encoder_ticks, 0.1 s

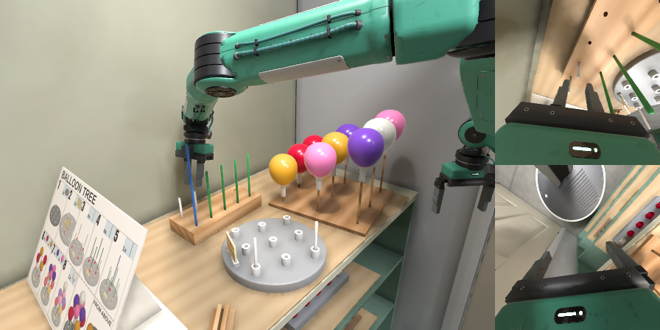R joints -36 -5 -28 136 -21 -104 46, 203 -99 121, 0 0 -100, 50 87 0, 110. L joints 79 34 -111 49 -89 75 -41, 706 443 153, -14 22 -96, -85 -53 1, 33. Torso joints 889. Base. Camera -136 722 569, 80 -45 -39, -51 -86 -5
1640,1990,1727,3598,1812,863,2568,110,2947,2434,787,2604,1030,2904,1587,33,889,0,0,2048

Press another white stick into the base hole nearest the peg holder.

1640,1989,1727,3598,1812,863,2567,110,2944,2431,787,2600,1029,2900,1587,33,888,0,0,2048
